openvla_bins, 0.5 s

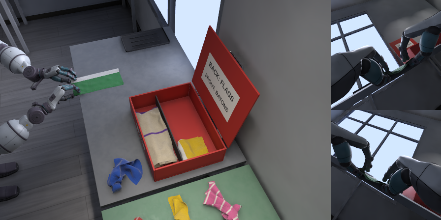R -522 -104 1674, 66 -13 74, 38 -80 -48, 10, tips 22 43 153, 30 73 155, 6 74 154. L -557 -185 1739, 87 34 36, -50 52 70, 13, tips 22 -41 153, 30 -75 154, 6 -74 155. Base. Camera 1254, 0 -63 -78

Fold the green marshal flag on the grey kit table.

127 130 129 128 128 128 0 128 133 128 128 121 128 128 122 128 127 129 129 128 128 128 0 128 123 128 128 133 128 128 134 128 128 128 128
